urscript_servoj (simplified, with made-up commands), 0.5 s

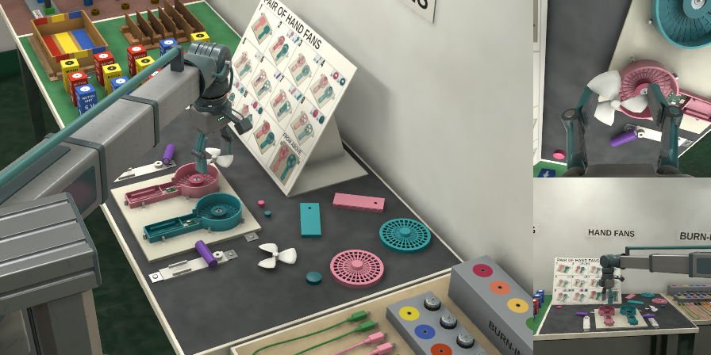R joints 46 84 160 154 0 -84 110, 582 -557 64, 0 0 -100, -40 92 0, 60. Torso joints 659. Camera -844 -40 1084, 75 -33 -58, -41 -91 -1
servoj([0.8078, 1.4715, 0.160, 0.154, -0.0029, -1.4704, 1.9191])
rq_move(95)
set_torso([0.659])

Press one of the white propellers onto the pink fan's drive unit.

servoj([0.7668, 1.4461, 0.143, 0.138, 0.0044, -1.4447, 2.5385])
rq_move(112)
